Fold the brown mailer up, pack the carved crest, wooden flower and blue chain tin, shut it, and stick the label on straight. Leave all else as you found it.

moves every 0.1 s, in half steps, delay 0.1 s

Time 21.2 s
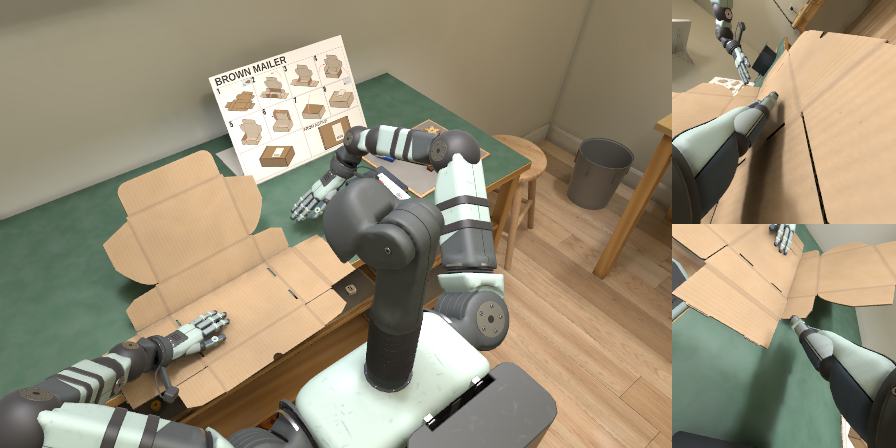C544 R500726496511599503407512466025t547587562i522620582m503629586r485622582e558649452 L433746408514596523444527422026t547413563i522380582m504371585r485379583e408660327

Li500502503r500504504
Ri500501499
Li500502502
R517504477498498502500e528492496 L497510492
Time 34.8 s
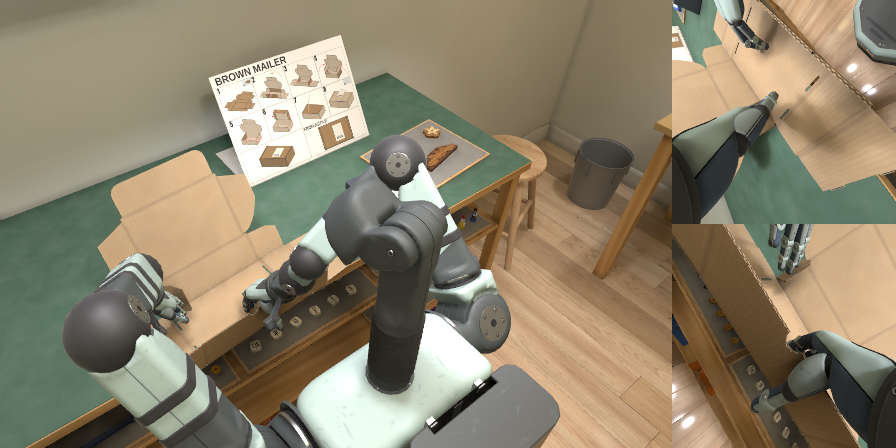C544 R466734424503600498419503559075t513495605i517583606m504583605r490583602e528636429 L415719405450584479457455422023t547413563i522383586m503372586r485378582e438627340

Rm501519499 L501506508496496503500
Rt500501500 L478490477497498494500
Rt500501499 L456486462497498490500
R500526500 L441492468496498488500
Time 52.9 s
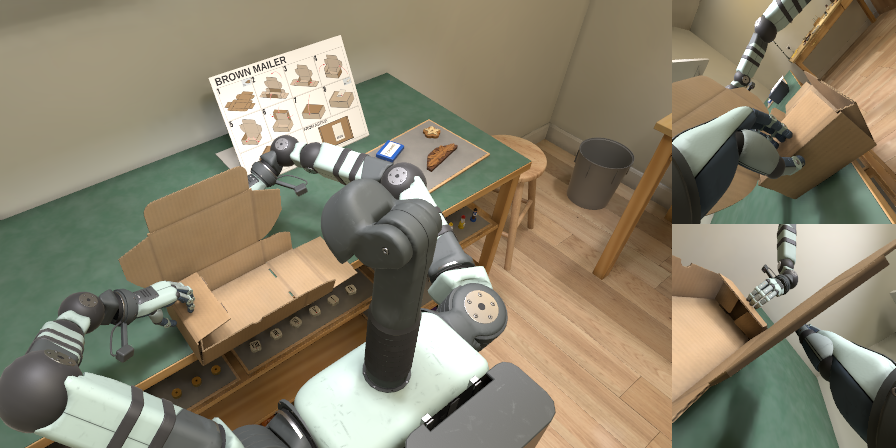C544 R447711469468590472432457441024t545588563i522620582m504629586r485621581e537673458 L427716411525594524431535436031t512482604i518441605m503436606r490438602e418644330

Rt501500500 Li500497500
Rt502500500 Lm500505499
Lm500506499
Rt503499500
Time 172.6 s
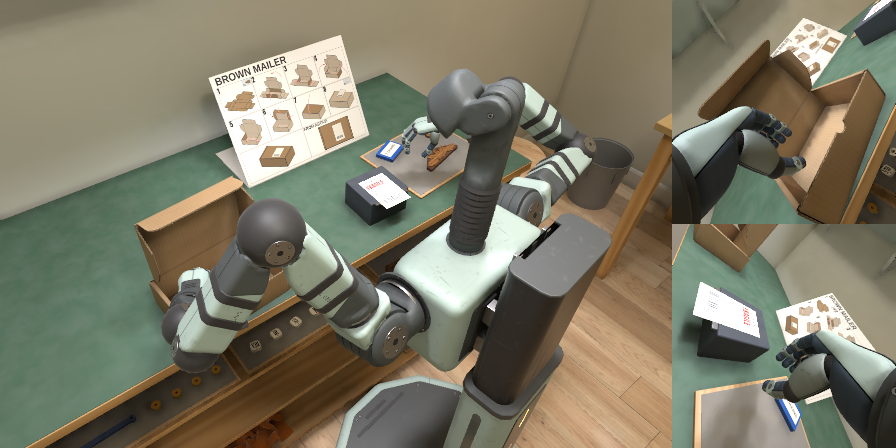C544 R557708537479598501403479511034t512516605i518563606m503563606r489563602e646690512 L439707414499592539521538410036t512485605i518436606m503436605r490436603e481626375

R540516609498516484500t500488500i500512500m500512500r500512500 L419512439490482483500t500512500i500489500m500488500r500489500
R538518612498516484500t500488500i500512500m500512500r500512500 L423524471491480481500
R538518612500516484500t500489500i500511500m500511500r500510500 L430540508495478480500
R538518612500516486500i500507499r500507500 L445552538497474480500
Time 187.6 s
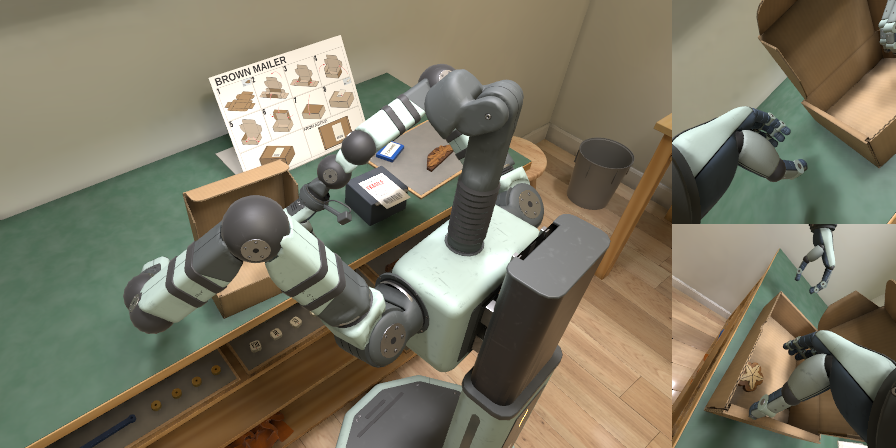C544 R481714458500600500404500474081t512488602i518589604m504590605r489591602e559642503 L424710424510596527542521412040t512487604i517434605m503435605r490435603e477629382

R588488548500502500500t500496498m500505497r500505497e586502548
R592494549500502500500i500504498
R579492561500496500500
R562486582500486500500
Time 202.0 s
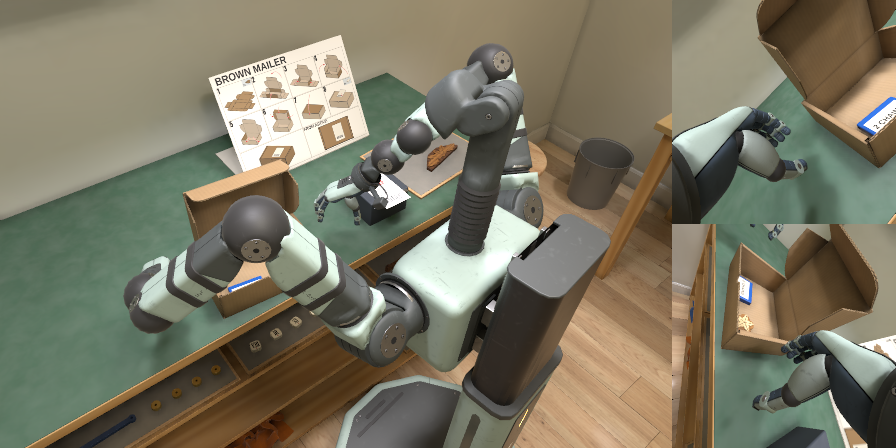C544 R507709475499600500402499520070t513498604i518580606m504580605r489581602e584633505 L424710424510596527542521411040t512487604i517434605m503435605r490435603e476629382

R571486587500512498500e598540538
R573490589500514500500e602548532
R571494589500514500500
R571498589502512500500
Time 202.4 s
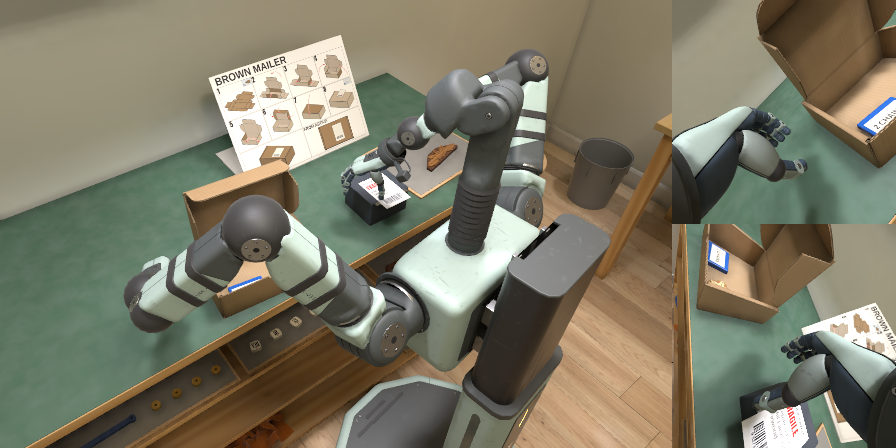C544 R522706494500600500404500529070t513498604i518580606m504580605r489581602e607641513 L424710424510596527542521411040t512487604i517434605m503435605r490435603e476629382

R572498591502512500500
R571498589500514500500
R571498587500514498500
R571498589502514498500
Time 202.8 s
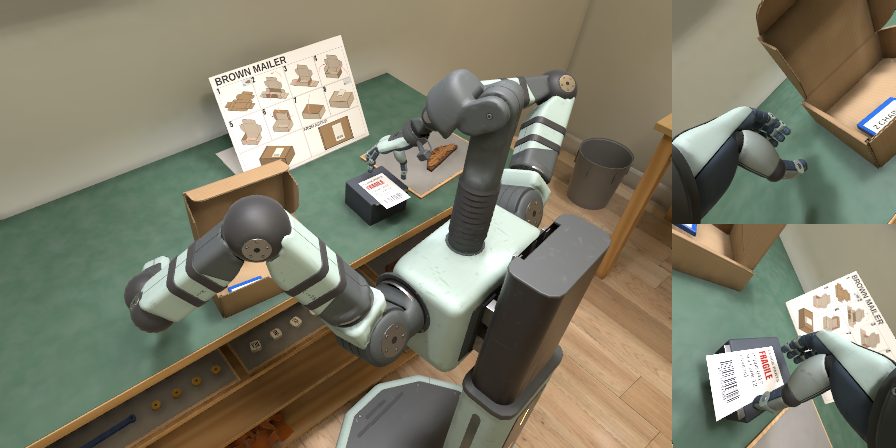C544 R537706514499600499407500538070t513498604i518580606m504580605r489581602e626655516 L424710424510596527542521411040t512487604i517434605m503435605r490435603e476629382

R569500589502514500500
R571500589502514500500
R571508585502514500500
R566524581502514500500
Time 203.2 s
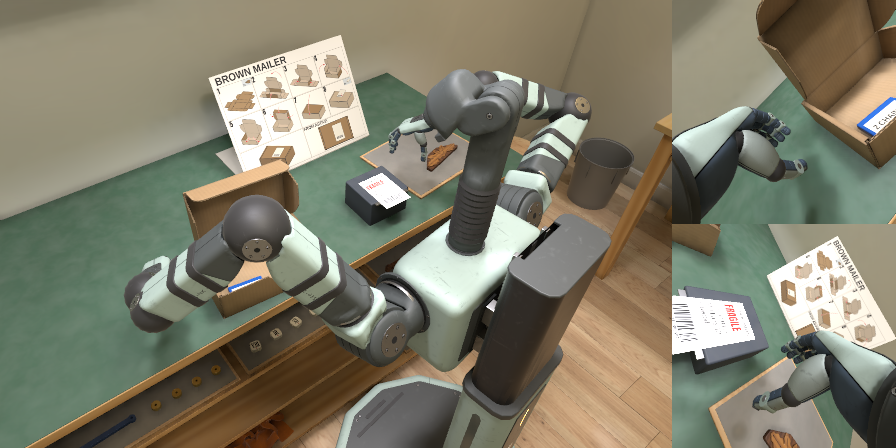C544 R552707533500600500412500547070t513498604i518580606m504580605r489581602e637668515 L424710424510596527542521411040t512487604i517434605m503435605r490435603e476629382

R564538582502514500500
R564546580500514498500
R564546580500514498500
R564538580502512500500
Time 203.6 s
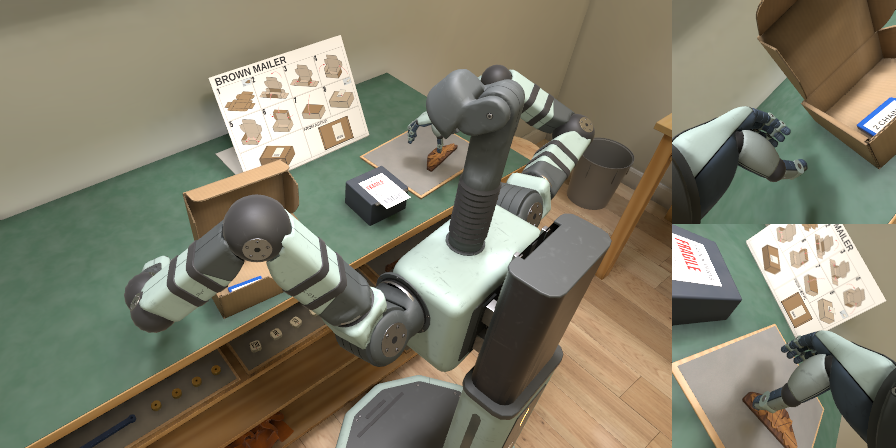C544 R565714550500600499417500555070t513498604i518580606m504580605r489581602e643681515 L424710424510596527542521411040t512487604i517434605m503435605r490435603e476629382

R556540567502508500500
R541550547502506500500
R522544525e509518493 Le500500500
R509522509
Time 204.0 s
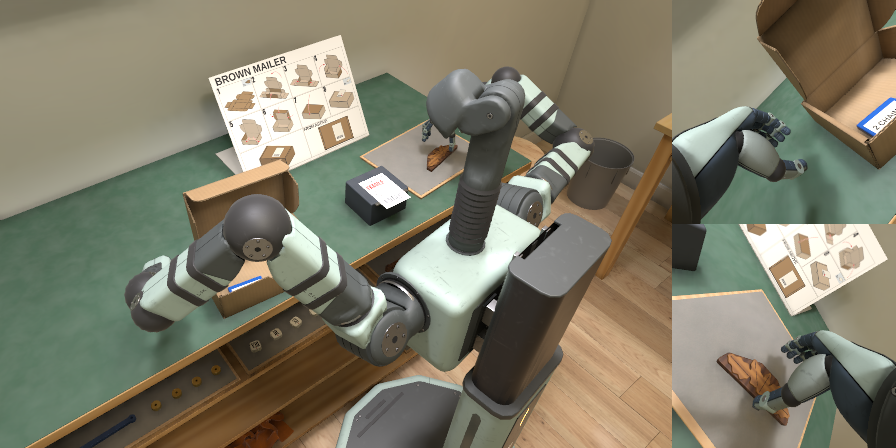C544 R577724565500600499420500560070t513498604i518580606m504580605r489581602e645690513 L424710424510596527542521411040t512487604i517434605m503435605r490435603e476629382

R502504500
hold
hold
hold
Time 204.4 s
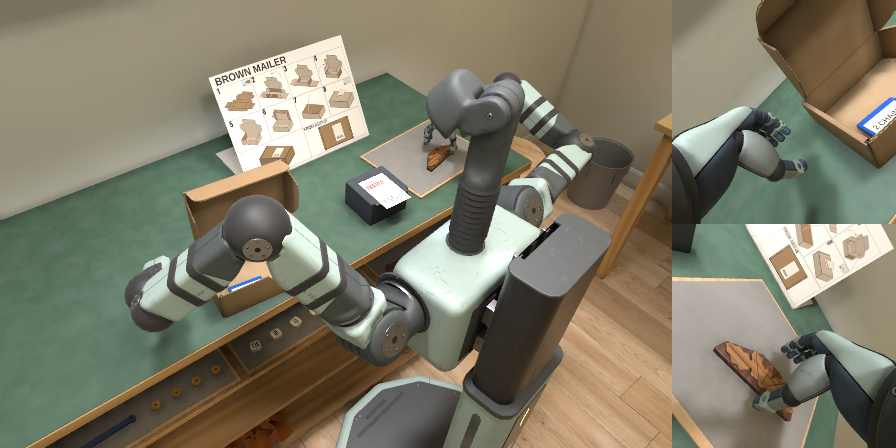C544 R578727566500600500421500561070t513498604i518580606m504580605r489581602e646691512 L424710424510596527542521411040t512487604i517434605m503435605r490435603e476629382

hold
R502502498
R504506499
R504510501
R506510501500502500500
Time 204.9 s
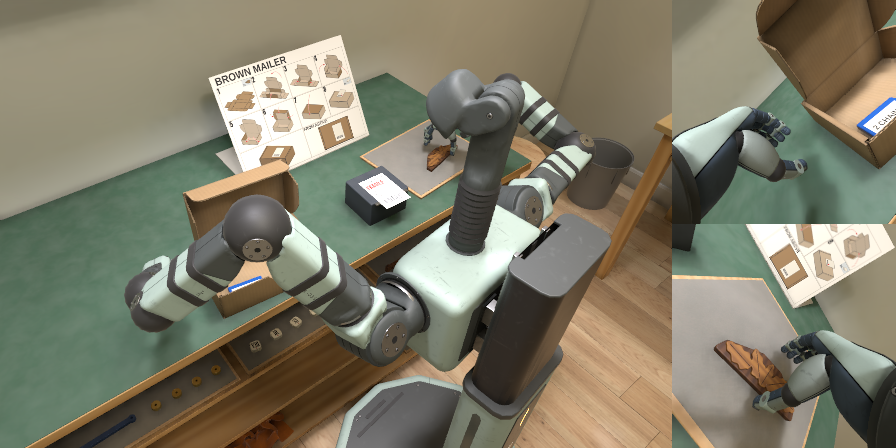C544 R578728566500600500421500561070t513498604i518580606m504580605r489581602e646691512 L424710424510596527542521411040t512487604i517434605m503435605r490435603e476629382

R506508501
R504508499
R502510500
R502510498
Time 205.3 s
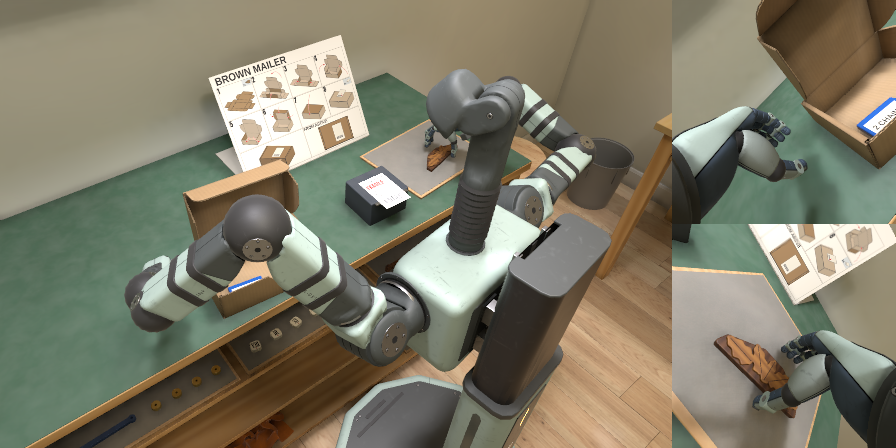C544 R579730567500600500421500562070t513498604i518580606m504580605r489581602e646692512 L424710424510596527542521411040t512487604i517434605m503435605r490435603e476629382

R502510498
R500510498
R500510498
R500510498
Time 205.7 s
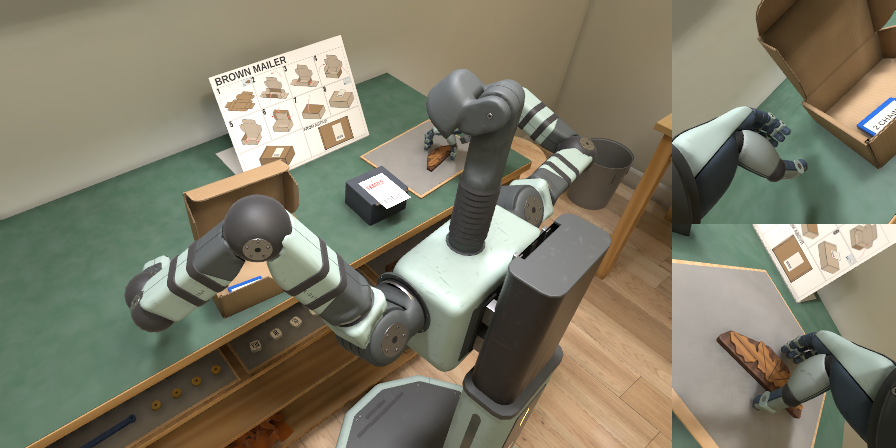C544 R579733567500600500421500562070t513498604i518580606m504580605r489581602e647693511 L424710424510596527542521411040t512487604i517434605m503435605r490435603e476629382

R502510498
R502510498
R502498498
Rm500501501
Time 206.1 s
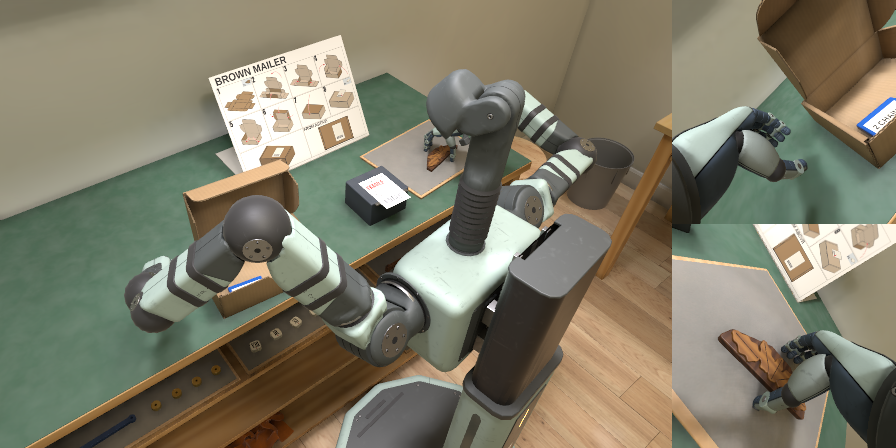C544 R579734567500600500421499562070t512498604i518580606m503580605r489581602e647694511 L424710424510596527542521411040t512487604i517434605m503435605r490435603e476629382

hold
hold
hold
hold
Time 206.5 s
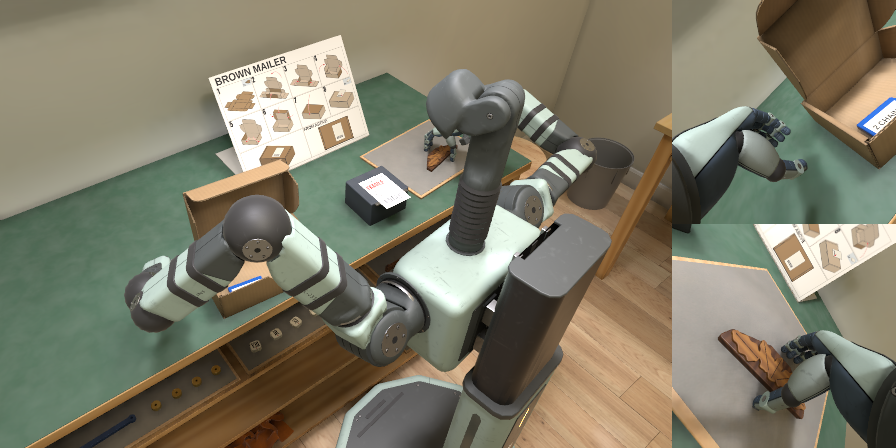C544 R579734567500600500421500562070t512498604i518580606m504581605r489581602e647694511 L424710424510596527542521411040t512487604i517434605m503435605r490435603e476629382

R500498498
R500496498t500502500m500499500r500498500
Rt500506500i500497499m500495500r500495500
Rr500495500
Rt500505500i500497500m500495500r500495500
R502498498t500505500i500495500m500495500r500495500
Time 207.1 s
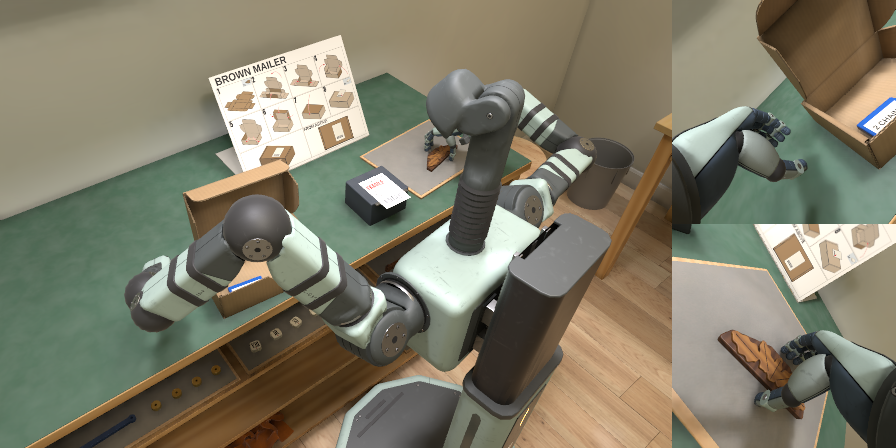C544 R579733567500600500421500562063t513502604i517578605m504577605r489577602e647694511 L424710424510596527542521411040t512487604i517434605m503435605r490435603e476629382

Rt500505500i500494500m500495500r500495500
Rt500505500i500496500m500495500r500495500
Rt500505500i500495500m500495500r500495500
Rt500505500i500495500m500495500r500495500
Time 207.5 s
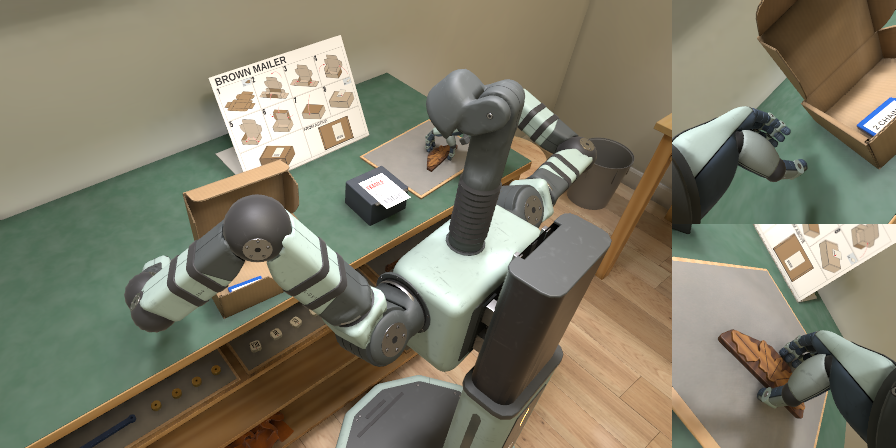C544 R579733567500600500421500562052t513507604i517572605m504572605r489572602e647694511 L424710424510596527542521411040t512487604i517434605m503435605r490435603e476629382

Rt500504500i500495500m500495500r500495500
Rt500504500i500495500m500495500r500495500
Rt500499500i500495500m500500499r500495500
Rt500501500i500499500m500499500r500496500
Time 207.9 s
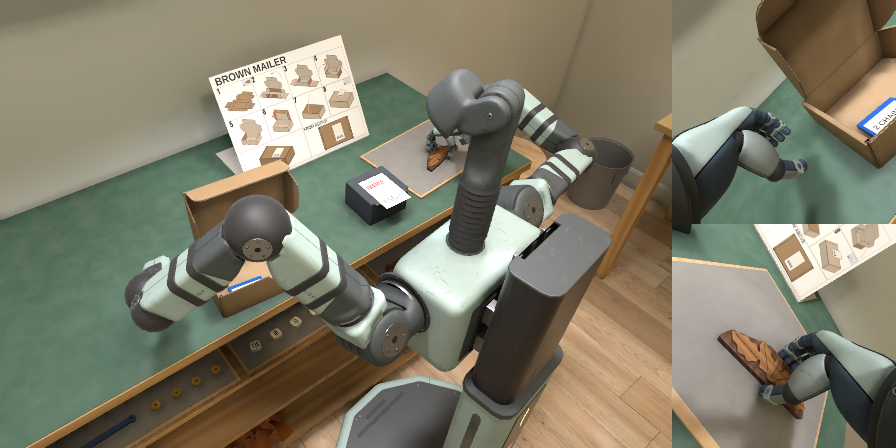C544 R579733567500600500421500562044t513511604i517568605m504567606r489566602e647694511 L424710424510596527542521411040t512487604i517434605m503435605r490435603e476629382

Rt501514498i500494499m500496499
Rt502528494i500488498m500492498r500497500
Rt503536489i500482496m500490497r500496499
Rt502533490r500495499
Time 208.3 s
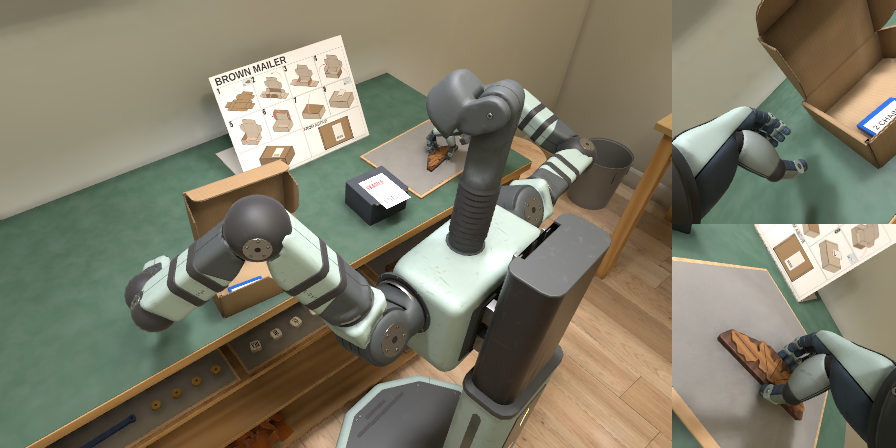C544 R579733567500600500421500562041t513512604i517566605m504566605r489563602e647694511 L424710424510596527542521411040t512487604i517434605m503435605r490435603e476629382

Rt502534489i499480495m500488497
Rr501495499
hold
Ri500480496
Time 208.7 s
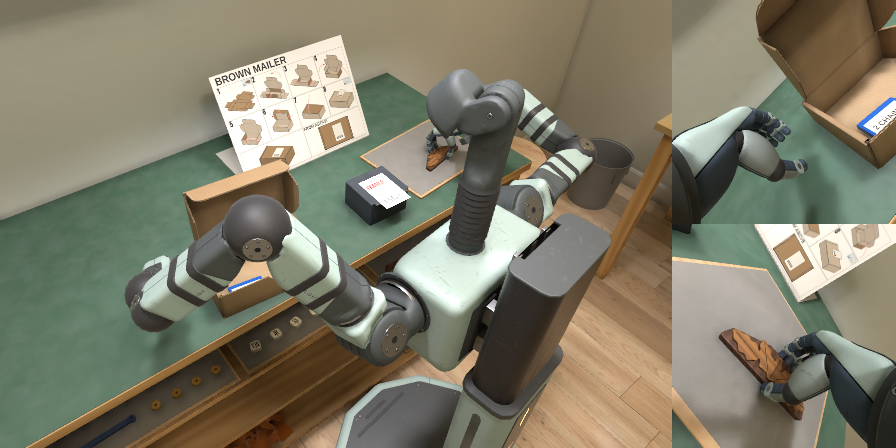C544 R579733567500600500421500562040t514513604i517566605m503566605r489563602e647694511 L424710424510596527542521411040t512487604i517434605m503435605r490435603e476629382

R500494498
R494470499
R486444500
R467430499
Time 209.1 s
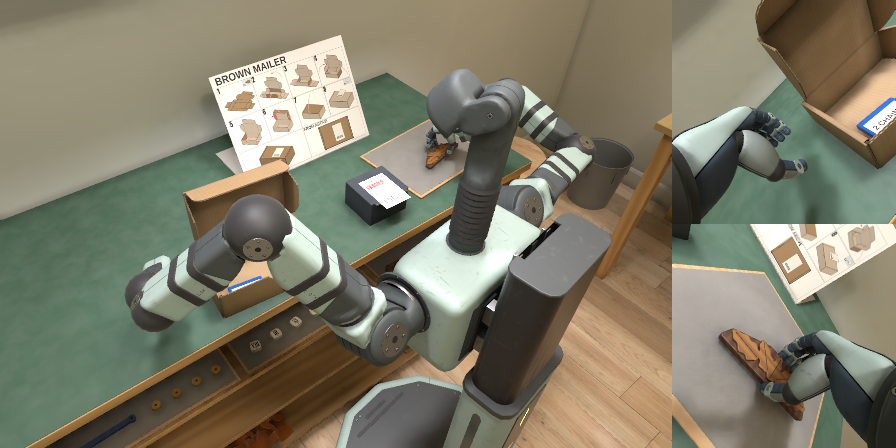C544 R578729567500600500421500562040t514513604i517566605m503566605r489563602e646692512 L424710424510596527542521411040t512487604i517434605m503435605r490435603e476629382

R449430499
R435430499
R425432501500498500500t500534489
R417440500500492500500
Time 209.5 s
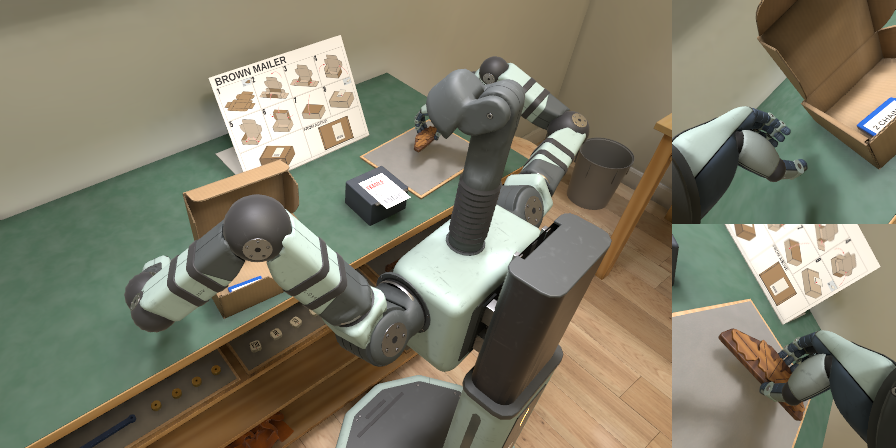C544 R567715568500600500421500562040t514513604i517566605m503565605r489563602e640680517 L424710424510596527542521411040t512487604i517434605m503435605r490435603e476629382

R411448501500488500500
R409458501500486500500
R411462501500484502500
R441478500500488502500
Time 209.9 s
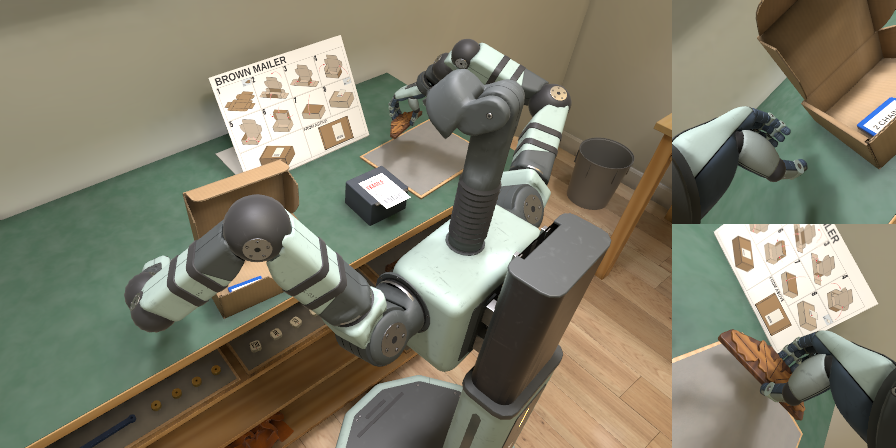C544 R548705568501600499416501554040t513513604i517566605m503566605r489563602e626664521 L424710424510596527542521411040t512487604i517434605m503435605r490435603e477629382

hold
hold
hold
R502498498
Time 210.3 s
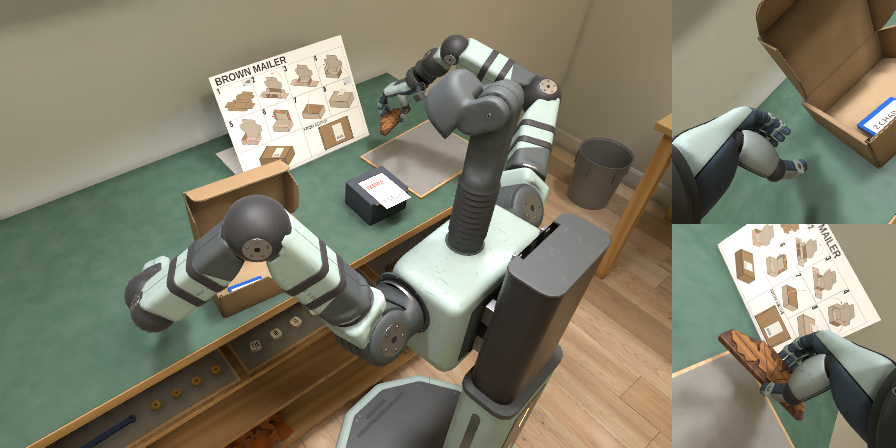C544 R543703568500600500414500551040t513513604i517566605m503566605r489563602e620661522 L424710424510596527542521411040t512487604i517434605m503435605r490435603e477629382

hold
B499502499
B495509496
B489520492
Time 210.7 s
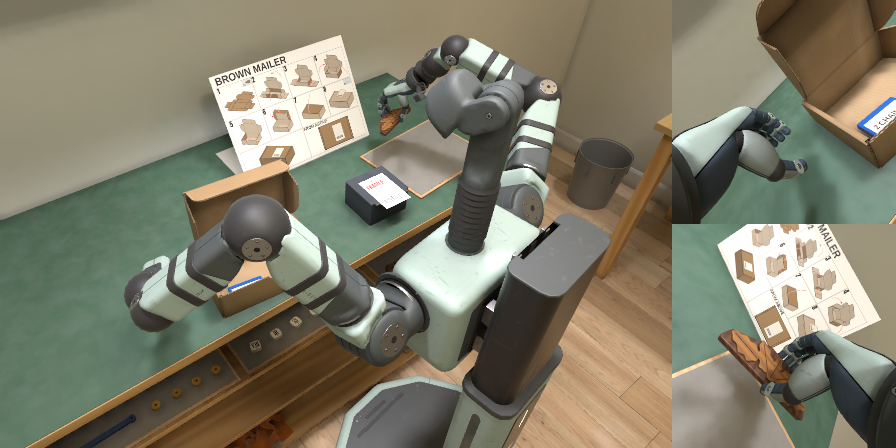C544 R543703568500600499414500551040t513513604i517566605m503566605r489563602e620661521 L424710424510596527541520411040t512487604i517434605m503435605r490435603e476629382

R501494492502500500500 B483531487
B478540483
B474548480
B471553478
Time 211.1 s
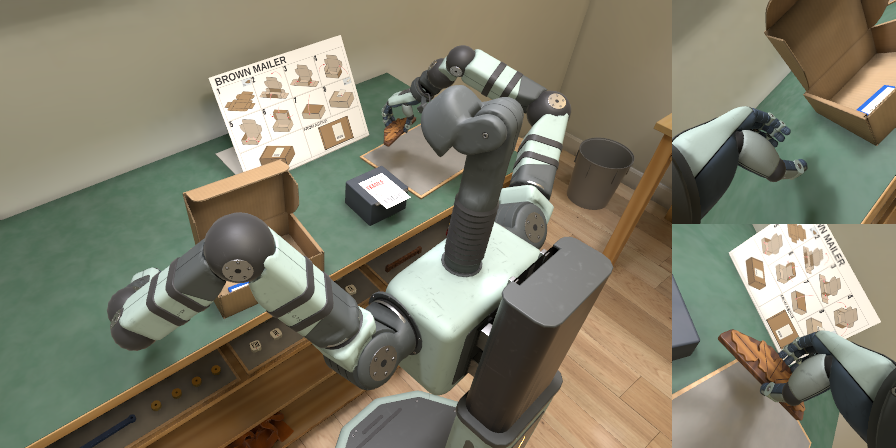C544 R545703553500600500416500555040t513513604i517566605m503566605r489563602e620661506 L420710415511596527538521410040t512487604i517434605m503435605r490435603e471629372

B469557476
B468558475
B469558475
B470555477
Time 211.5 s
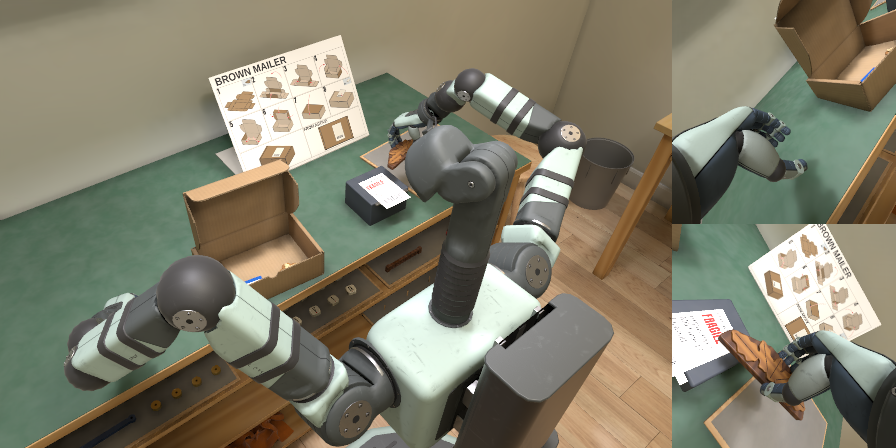C544 R547703528500600500421500561040t513513604i517566605m503566605r489563602e619661477 L412710399513596526531521407040t512487604i517434605m503435605r490435603e461629353

B472552478
B476545481
B481536485
B485526489
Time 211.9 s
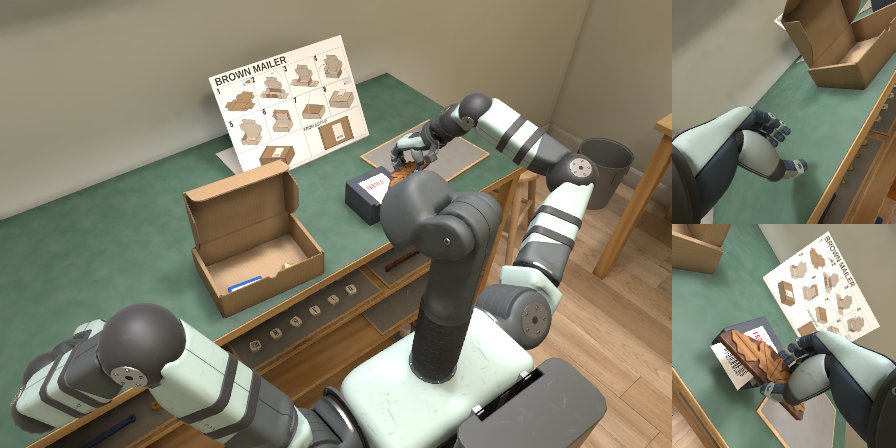C544 R546702506500600500424500565040t513513604i517566605m503566605r489563602e615661450 L404710386515596525526521406040t512487604i517434605m503435605r490435603e450629337

B491516493
hold
hold
hold
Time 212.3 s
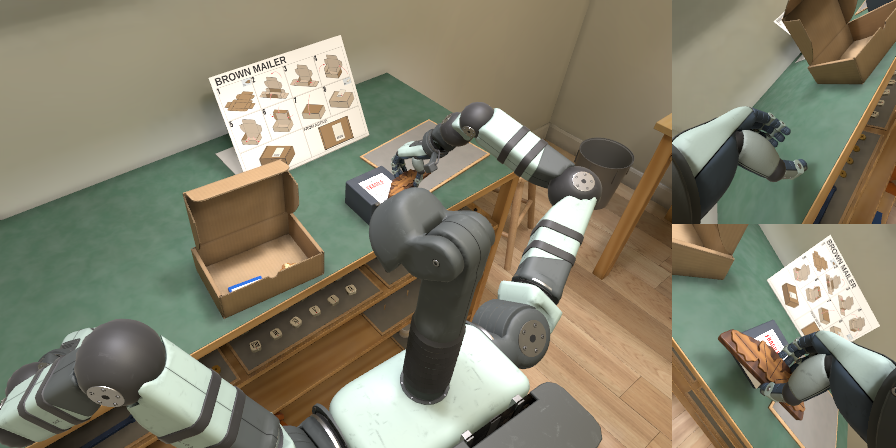C544 R546703501500600500426500567040t513513604i517566605m503566605r489563602e613661441 L402710383515596525524521405040t512487604i517434605m503435605r490435603e445629331

Rt500534489
hold
hold
hold
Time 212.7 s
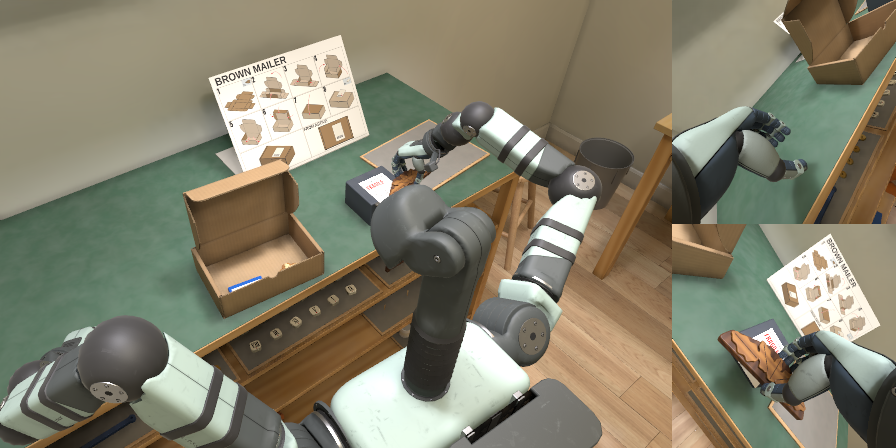C544 R547703501500600500426500567040t512513604i517566605m503566605r489563602e614661441 L402710383515596525524521405040t512487604i517434605m503435605r490435603e446629331

hold
R464506473500498500500
R428512446500496500500
R410516434
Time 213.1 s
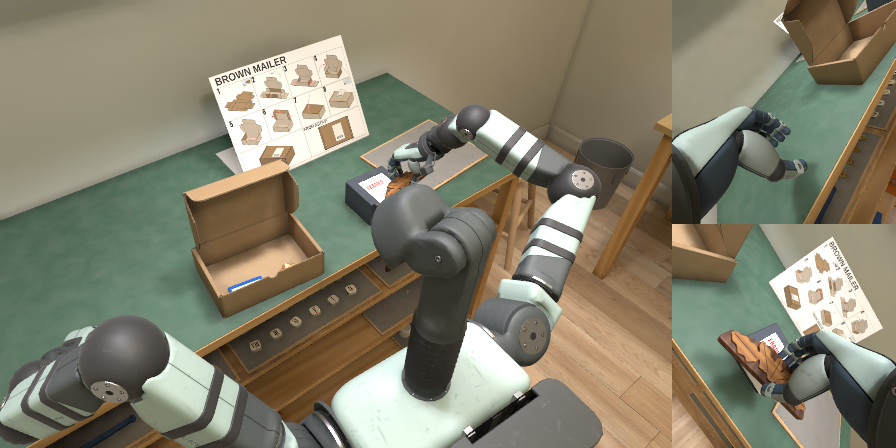C544 R542704498500600500425500566040t512513604i517566605m503566605r489563602e613661441 L402710383515596525524521405040t512487604i517434605m503435605r490435603e446629331

R410516434500496500500
R412516436
R414516436500496500500
R412516434e440484517
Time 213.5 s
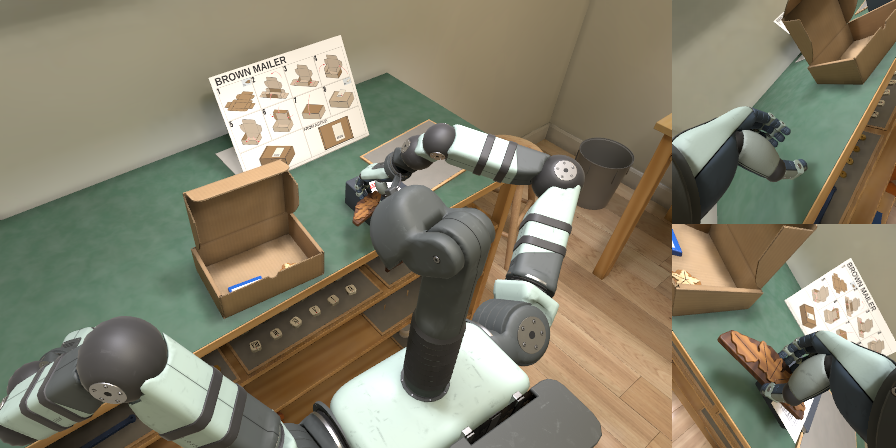C544 R523708484500600500423500564040t512513604i517566605m503566605r489563602e605657443 L402710383515596525524521405040t512487604i517434605m503435605r490435603e446629331

R412514436
R413510440498508500500
R411506440498516502500
R409504440500522502500
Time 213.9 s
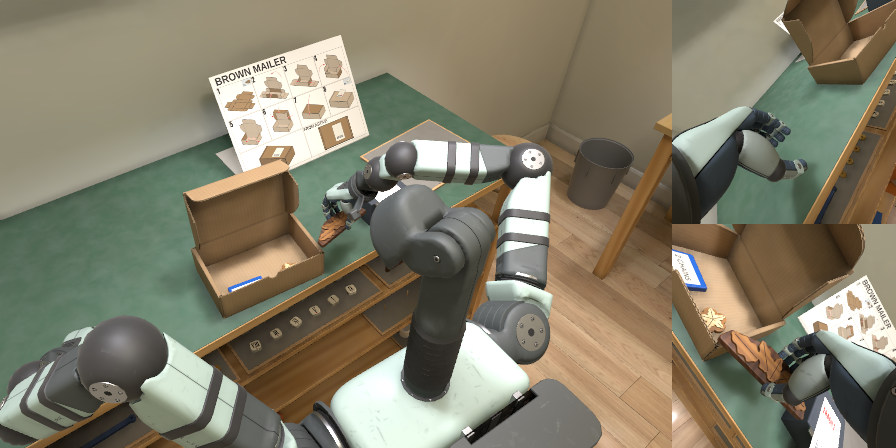C544 R503711471500600500425501567040t512513604i517566605m503566605r489563602e590652445 L402710383515596525524521405040t512487604i517434605m503435605r490435603e446629331

R409504442500524500500
R408504447500524500500e378482477
R407508455500524500500e377496471
R408516477500520502500
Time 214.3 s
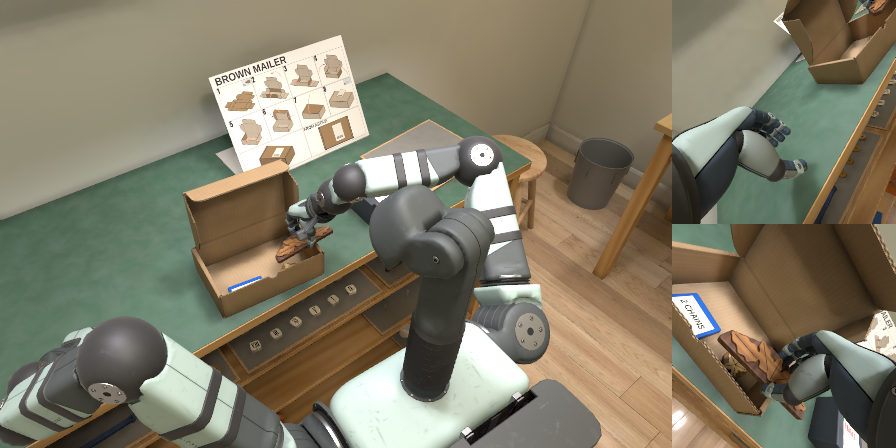C544 R483712459500600500438500578040t512513604i517566605m503566605r489563602e566646442 L402710383515596525524521405040t512487604i517434605m503435605r490435603e446629331

R411528497500516502500
R424546521500512500500
R442562535500508500500
R467568535
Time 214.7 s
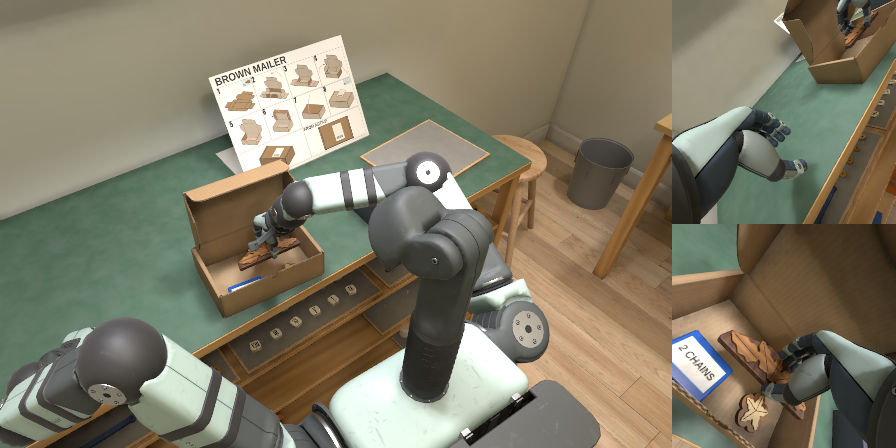C544 R465720460501600500447501585040t512513604i517566605m503566605r489563602e543650436 L402710383515596525524521405040t512487604i517434605m503435605r490435603e446629331

R484568529
R496556515
R501540504
R502518500
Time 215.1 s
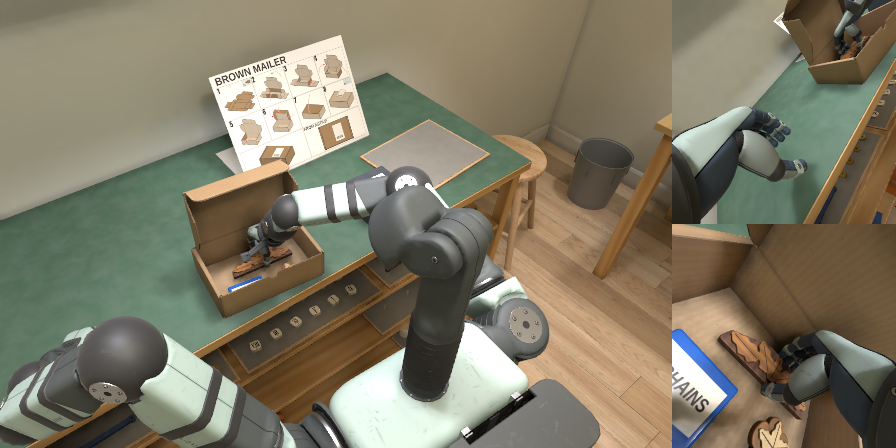C544 R461733465500600500448500585040t512513604i517566605m503566605r489563602e536659437 L402710383515596525524521405040t512487604i517434605m503435605r490435603e446629331

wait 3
Rt500518496i500490498m501494499r500497500
Rt500501500i500500501m500499500r500500501
Rt500499500i500501500m500501500r500501500
hold
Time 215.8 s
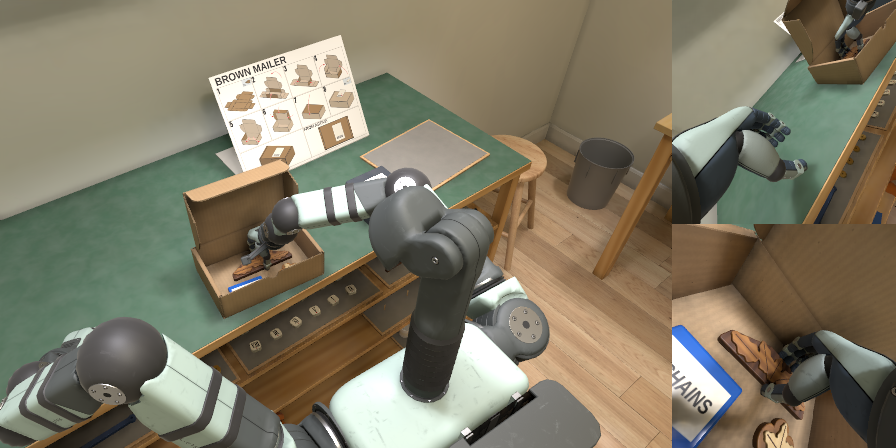C544 R461734465500600500448500585041t512512604i517566605m504566605r489564602e536660438 L402710383515596525524521405040t512487604i517434605m503435605r490435603e446629331

Rt500501500i500501500m500501500r500501499
Rt500500499i500501500m500501500r500502500
Rt500496500i500505500m500505500r500505500
Rt500491500i500510500m500510500r500508500
Rt500493500i500512499m500510500r500508500
